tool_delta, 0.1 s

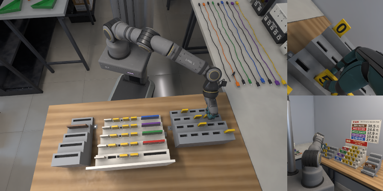R 312 721 260, 1 99 -11, 8 -11 -99, 9, tips 13 24 104, 13 55 105, 6 37 62. Base. Camera 1625, -1 89 46, 100 1 0

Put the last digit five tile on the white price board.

R500500500500500500493t500505500i501495500m500500500 B500500500
